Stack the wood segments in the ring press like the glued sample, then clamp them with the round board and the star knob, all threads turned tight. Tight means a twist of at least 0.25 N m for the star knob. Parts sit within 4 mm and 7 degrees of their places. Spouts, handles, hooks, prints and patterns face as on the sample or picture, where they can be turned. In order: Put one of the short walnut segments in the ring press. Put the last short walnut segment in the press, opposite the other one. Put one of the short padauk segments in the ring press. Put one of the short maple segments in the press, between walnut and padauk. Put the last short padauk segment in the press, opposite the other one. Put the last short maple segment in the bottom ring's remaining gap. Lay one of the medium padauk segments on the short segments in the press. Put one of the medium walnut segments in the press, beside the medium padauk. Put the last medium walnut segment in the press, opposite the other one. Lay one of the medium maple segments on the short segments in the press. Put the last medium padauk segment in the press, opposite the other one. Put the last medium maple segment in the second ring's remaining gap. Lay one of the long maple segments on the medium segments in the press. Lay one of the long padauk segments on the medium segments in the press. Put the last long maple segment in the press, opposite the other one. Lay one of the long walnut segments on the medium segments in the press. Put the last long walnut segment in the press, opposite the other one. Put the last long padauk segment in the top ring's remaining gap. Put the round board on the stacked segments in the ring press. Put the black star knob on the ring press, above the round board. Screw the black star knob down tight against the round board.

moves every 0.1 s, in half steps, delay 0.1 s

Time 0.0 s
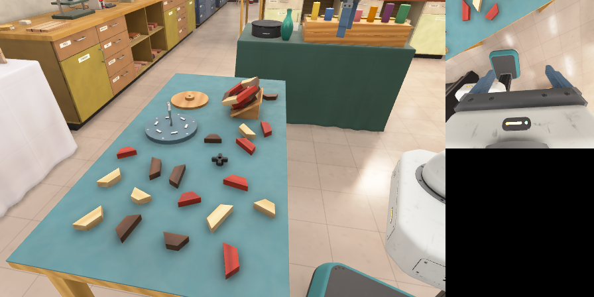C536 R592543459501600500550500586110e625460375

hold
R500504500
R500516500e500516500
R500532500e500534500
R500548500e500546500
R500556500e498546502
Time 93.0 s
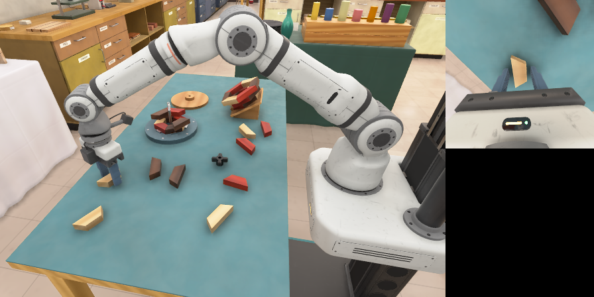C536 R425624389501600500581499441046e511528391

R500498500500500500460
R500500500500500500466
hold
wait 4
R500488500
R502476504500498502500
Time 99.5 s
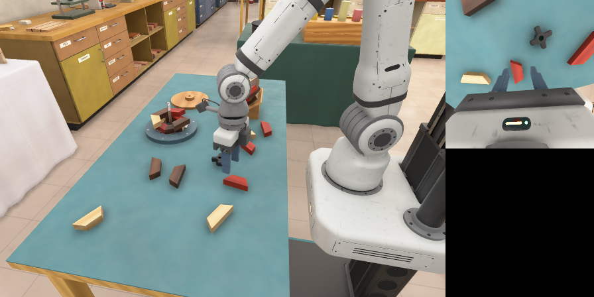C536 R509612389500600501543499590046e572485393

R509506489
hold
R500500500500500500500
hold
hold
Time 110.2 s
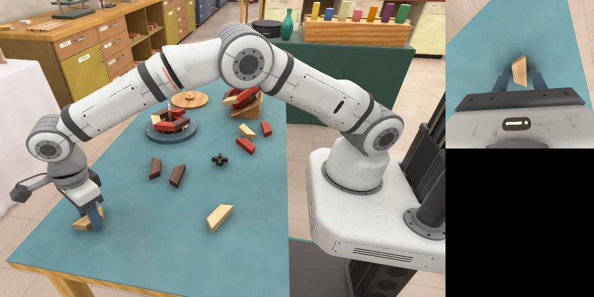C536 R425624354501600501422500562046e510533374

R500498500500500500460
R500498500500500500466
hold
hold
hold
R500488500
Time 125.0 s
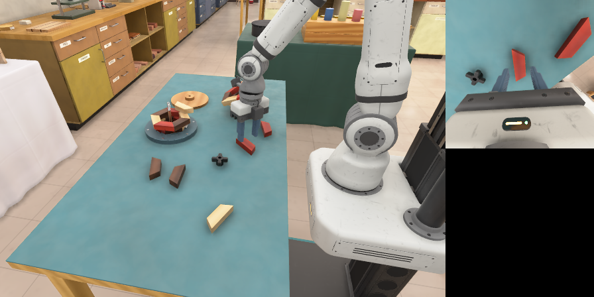C536 R523616428500600500584500555046e577485403

R500536500
R500528500
R500518500
R500510500
hold
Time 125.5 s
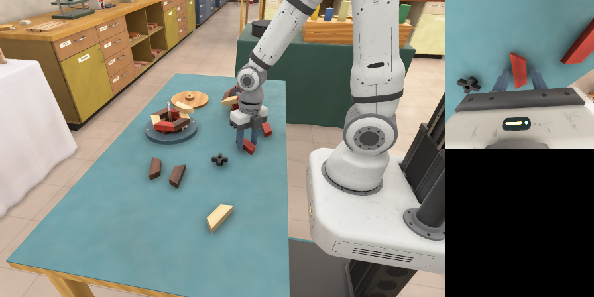C536 R523623428500600500584500555046e570487406

hold
R500498500500500500460
R500498500500500500460
R500500500500500500460
R500500500500500500461
hold
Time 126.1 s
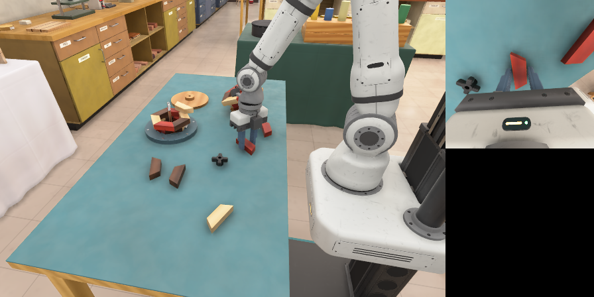C536 R523623428500600500584500555030e569487406

hold
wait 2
R500488500
R498474500500498500500
R480468506500488500500
R457470510500474500500
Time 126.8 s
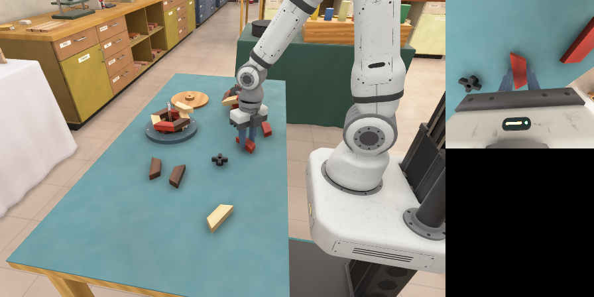C536 R523621428500600500584500555027e571486405

R425468516500454500500
R405466522500440500500
R394466525500432500500
R388466525500430500500
R388466525500428500500
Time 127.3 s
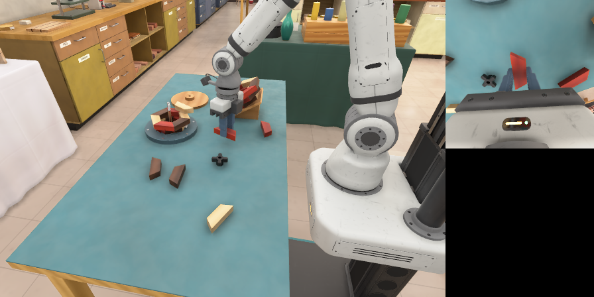C536 R503612433501600500554500584027e564488407

R388468525500428502500
R390472525500430502500
R393474523500432502500
R409478519500442500500
R427484518500452500500
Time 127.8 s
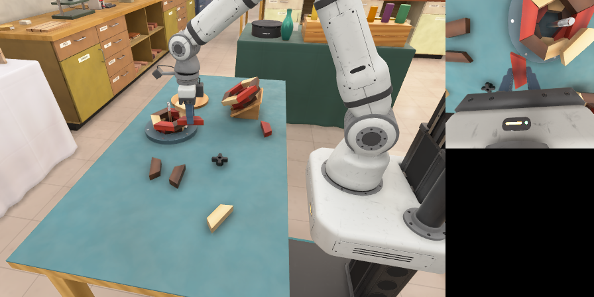C536 R474605439501600500493500600027e548496411

R449492512500466502500
R468496507500480502500
R486498503
hold
hold
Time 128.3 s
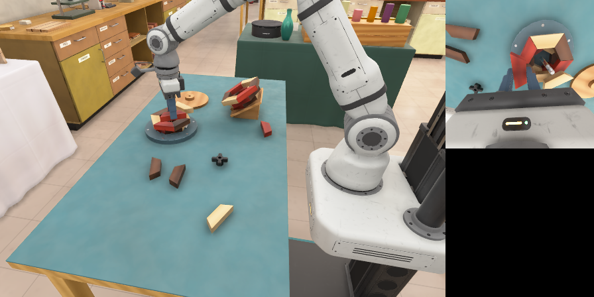C536 R462602442501600500467500594027e540501413

hold
R500510500500500502500
R500520500
R498526502
R498524502
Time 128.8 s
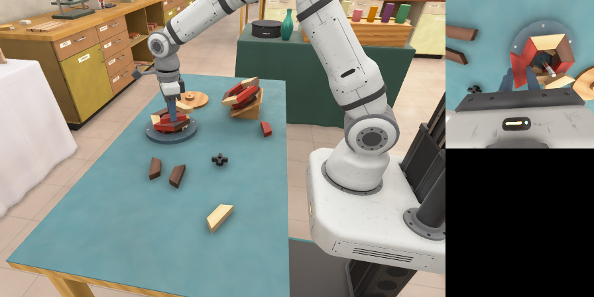C536 R462605442500600500467500594027e539502414

R500520502
R500516502
R500510502
R500506502
R500504500
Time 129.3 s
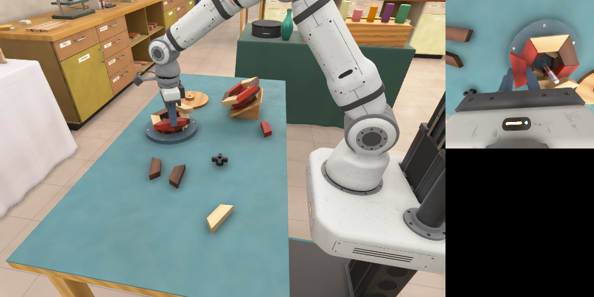C536 R462609442500600500467500594027e537503415

hold
hold
R500504500500500500510
R500504500500502500509
hold
hold
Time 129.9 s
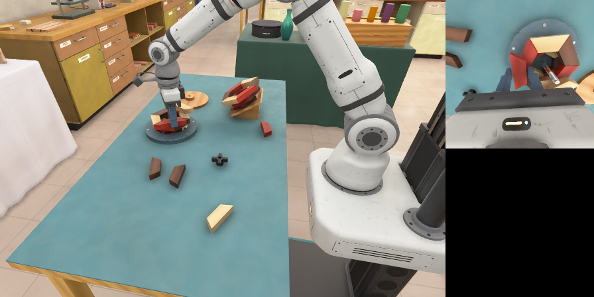C536 R462610442500600500467500595037e537503415

R500490500
R500478500
R503462494500498500500
R509448481500496500500
R519448456500490500500
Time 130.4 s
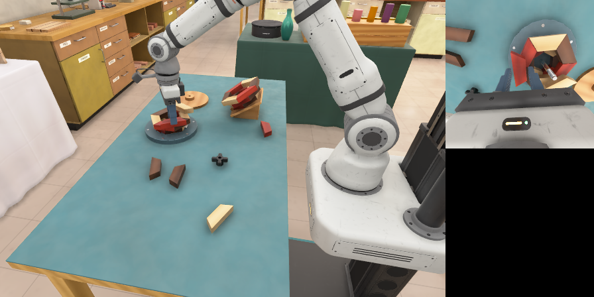C536 R462606442500600500467500595036e539502414

R532460427500486500500
R541478406500482500500
R544492398500480500500
R546504396500478500500
R546510396500480498500
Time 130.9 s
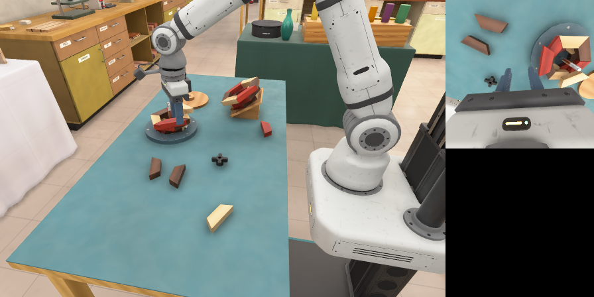C536 R470598423500600501455499590036e550494404

R546514396498480498500
R544518396498480500500
R544520398498480500510
R544522398500480500500
R544526398500480498500
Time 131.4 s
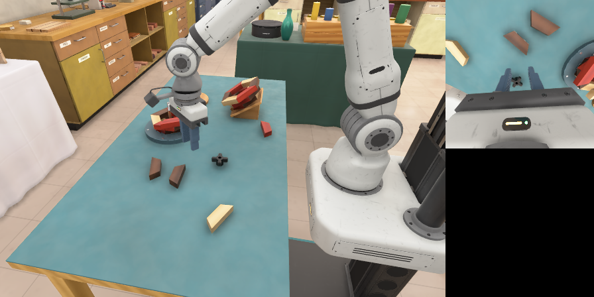C536 R482601397500600501440499580036e559489395

R544528398500480498500
R544528400498480500500
R544530400498480500500
R541530406498482498500
R534528419500484498500
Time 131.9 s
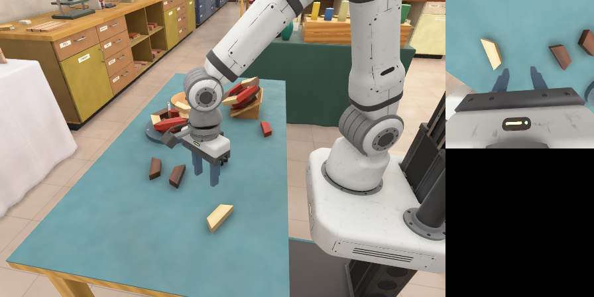C536 R494609371500600501426499568046e562488386

R525524440500488500500
R517516461498492500500
R510510479498496500500
hold
hold
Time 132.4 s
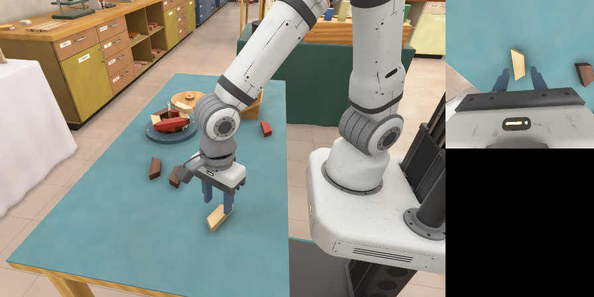C536 R500614356500600501420500560046e561489381

R500500500
hold
R500508500
R500520500
R498530500
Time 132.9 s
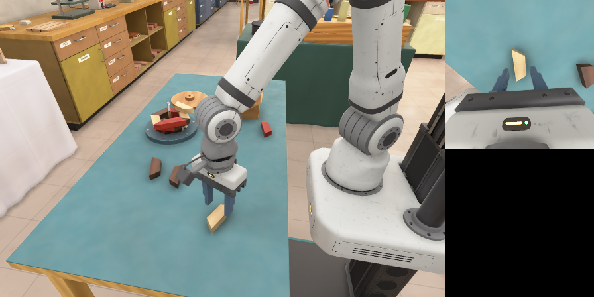C536 R500615356500600501420500560046e561490380

R498536500
R500532500
R500524500
R500514500
hold
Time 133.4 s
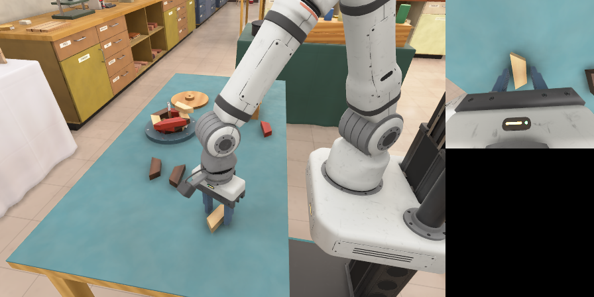C536 R500623356500600501420500560046e555492378

hold
R502498500500500500460
R502498500500500500460
R500500500500500500460
hold
R500500500500500500464
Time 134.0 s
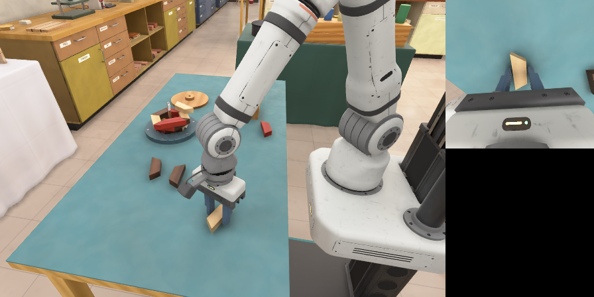C536 R500623356500600500420500560032e555492378

hold
hold
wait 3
R500486500
R498474504500502500500
R488468521500510500500
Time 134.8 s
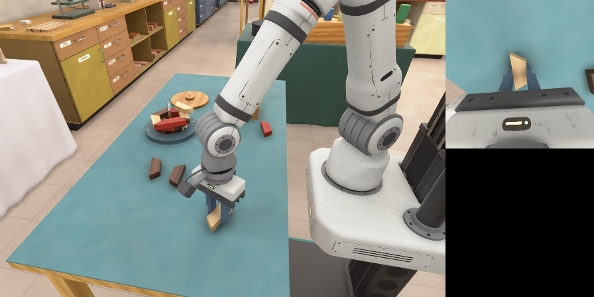C536 R500622356500600501420500560027e555492378

R474472544500522500500
R458470570500536500500
R447468591500548500500
R440468601500554500500
R438472603502554500500
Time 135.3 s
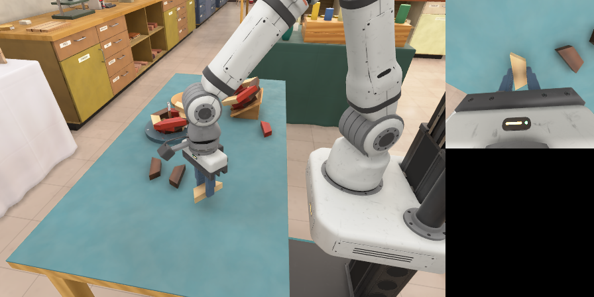C536 R490614372500600500441500581027e557491385

R438472603502554500500
R440472603502554500500
R440474605500554500500
R438476603500554500500
R438476603502556500500
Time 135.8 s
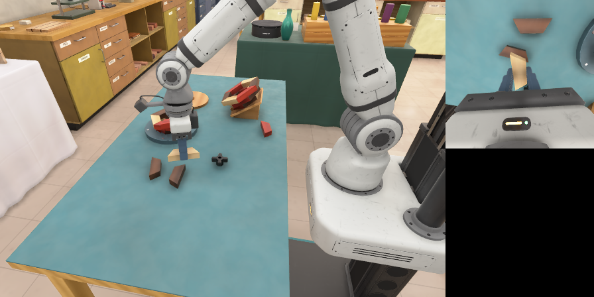C536 R474607399501600500486501599027e550493395

R438478605502556500500
R438480605502554502500
R438482605502554502500
R438484603502554500500
R440488599500554500500
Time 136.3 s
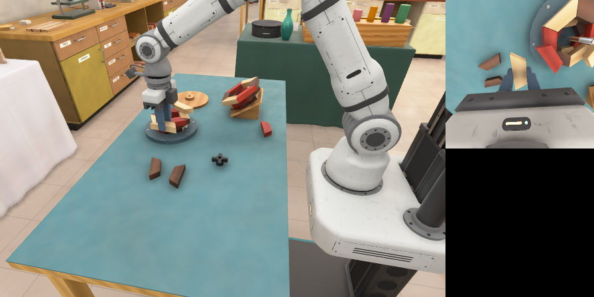C536 R458601426501600500535499594027e540500406

R447496589500546502500
R460502572500538502500
R474510546502524500500
R484514523502512500500
R495510508
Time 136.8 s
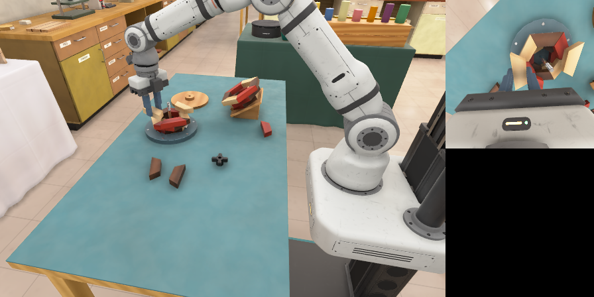C536 R447602444501600500564499577027e529510416

R500502502500502502500
hold
hold
R500510500
R500522500
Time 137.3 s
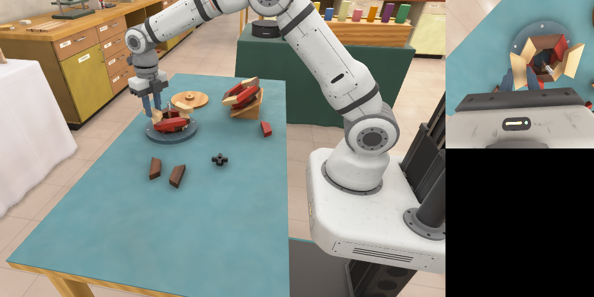C536 R446603445500600501565499576027e529510416

R500528500
R502524502
R502518502
R502516502
R502512502
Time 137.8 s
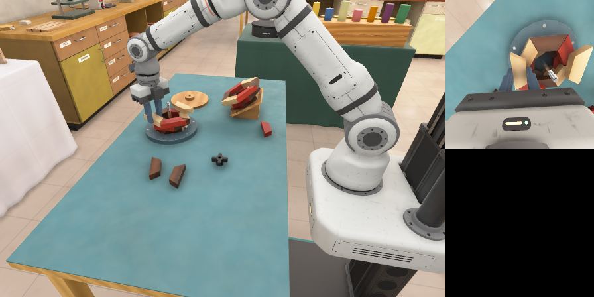C536 R447609445500600501565499576027e527512417

R502506502
R500502500
hold
hold
hold
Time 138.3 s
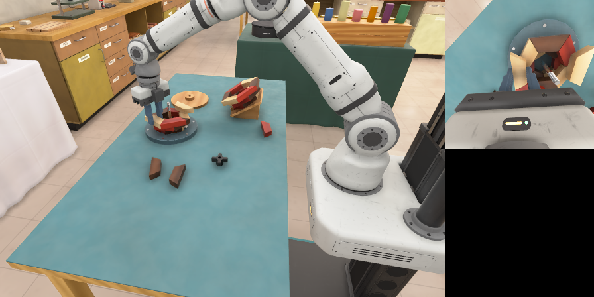C536 R447610445501600501565499576027e527513417

R500502500500500500510
R500502500500500500509
hold
hold
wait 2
R500490500
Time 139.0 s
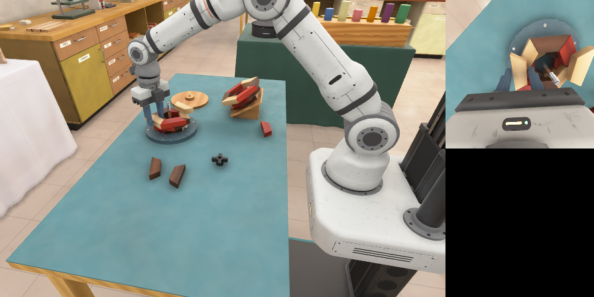C536 R447610445501600501565499576036e527513417

R500476500
R502458494500502500500
R505442484500508500500
R505444463500518500500
R509464441500528500500
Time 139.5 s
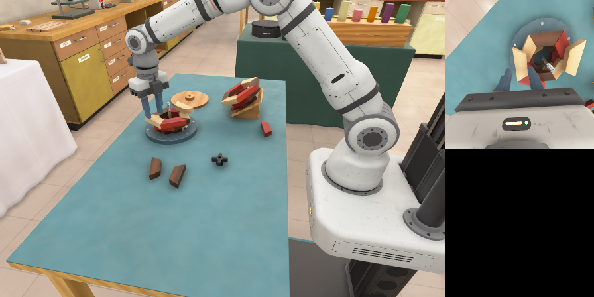C536 R447601443500600501568499573036e529510416

R512490427498536500500
R513508419498538500500
R511520419500540500500
R511530417500540500500
R513538417500540500510
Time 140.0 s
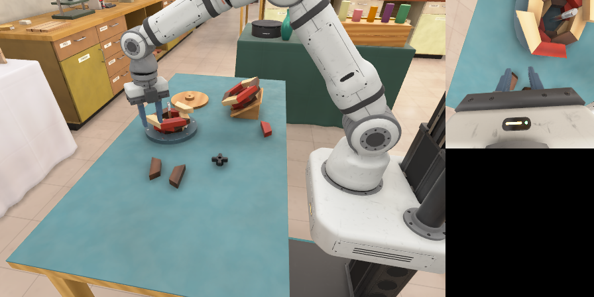C536 R450601424500600501588499548036e533504407

R513542419498538500500
R512542423498536500500
R510540431500532500500
R508534447500526500500
R505526465500518500500
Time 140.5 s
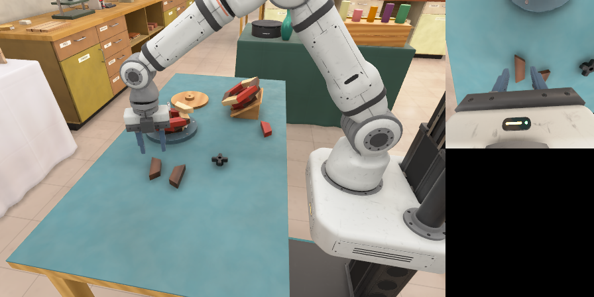C536 R453612404500600501598500518046e533504399

R503516484
hold
R500500498498500500500
hold
hold
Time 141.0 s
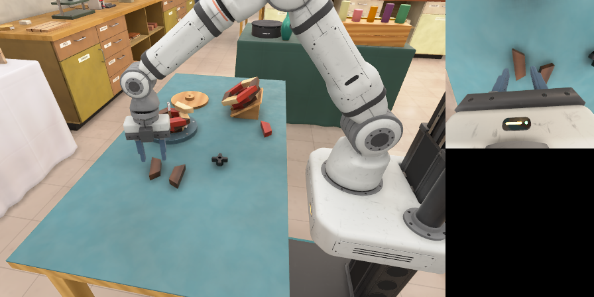C536 R454614401500600500599500512046e532505397

R500514500
R500528500
R500536500
R500534500
R502528500
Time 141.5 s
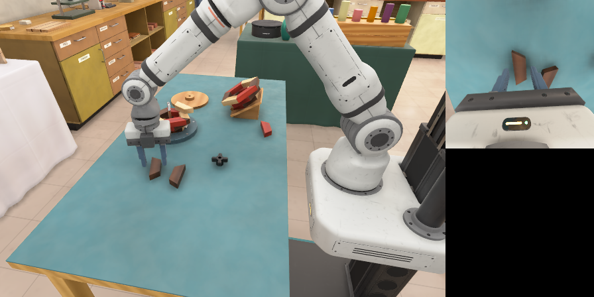C536 R454620401500600500599500512046e530507397

R502520500
R500508500
hold
hold
R500498500500500500460
R500498500500500500460
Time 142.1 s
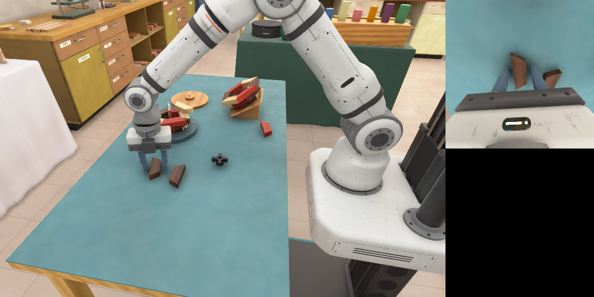C536 R454624401500600500599500512046e528508397

R500500500500500500460
R500500500500500500460
R500500500500500500466
hold
hold
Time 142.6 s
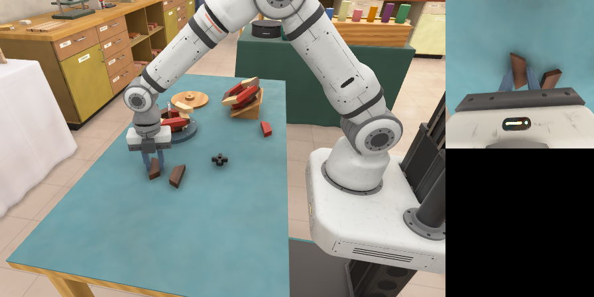C536 R454624401500600500599500512027e528508397

hold
R502484500
R500466504
R497438518500504500500
R493422537500506500500
R487422563500510500500
R483432586500512498500
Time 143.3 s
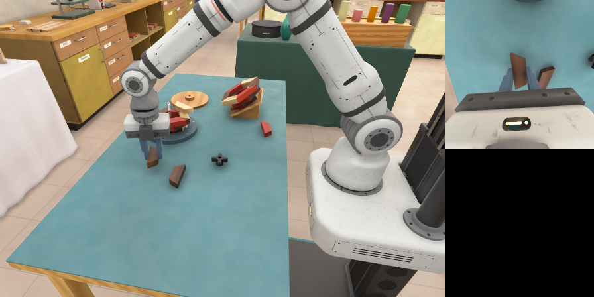C536 R453613404500600500600500510027e532505398

R480448600500514498500
R479460608500516500500
R479470612502516500500
R477478614502516500500
R477488612502516500500
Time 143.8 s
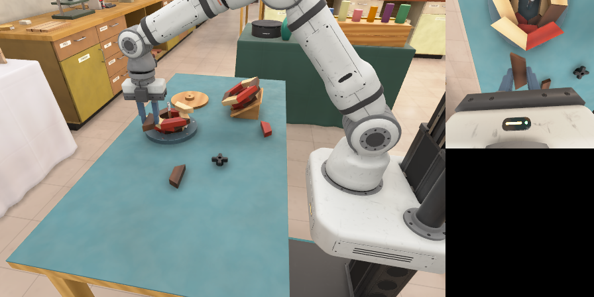C536 R448599430501600500600499497027e531506409

R477498610500516502500
R480510600500514500500
R483518584500512500500
R488522553502508500500
R496520526
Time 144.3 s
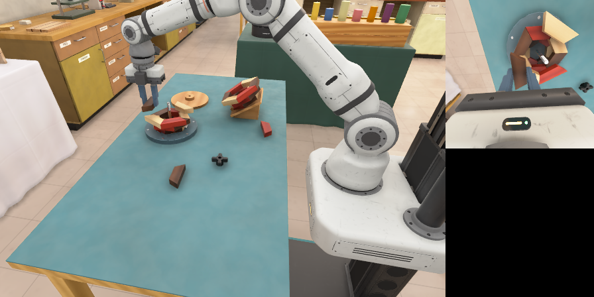C536 R442600456501600499599499484027e525517422

R499512508
R500504502
hold
hold
hold
hold
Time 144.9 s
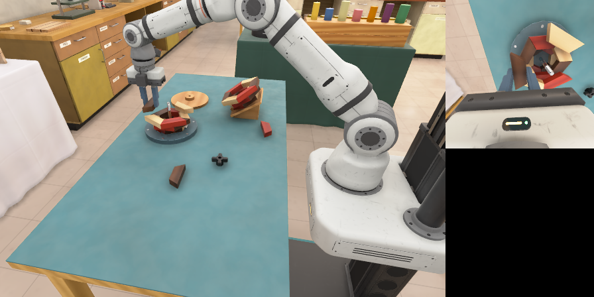C536 R441603460501600500598499482027e523519424

R500510500498502500500
R500522500
R502528500
R504524500
R506518500
R504516500
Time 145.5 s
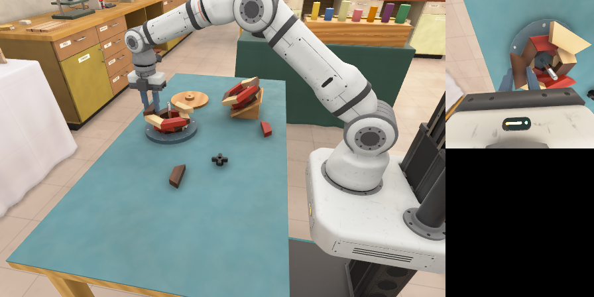C536 R442607460501600499598499481027e522520425

R502512500
R502508500
hold
hold
hold
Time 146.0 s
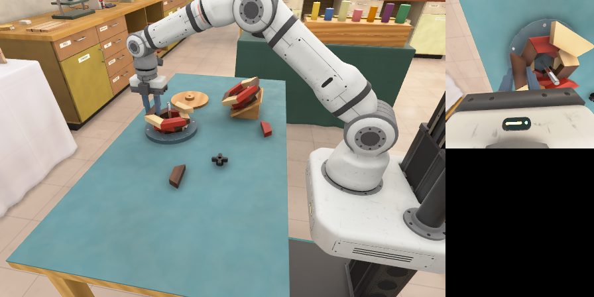C536 R442610460501600499598499481027e522520425

R500500500500500500510
R500500500500500500509
hold
hold
R500492500
R500478500
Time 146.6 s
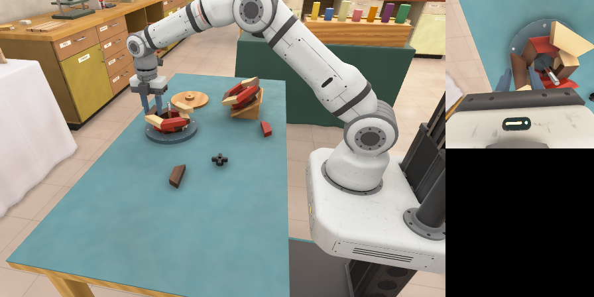C536 R442610460501600499598499481037e522521425

R503458492
R508444479
R518446454
R532462423500498500500
R540482402
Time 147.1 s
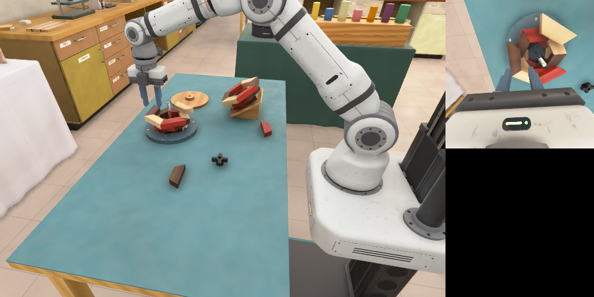C536 R446599451501600500598499482036e528512419

R544500394500498500500
R544514394500498500500
R543522392
R546526394500498500510
R544530396
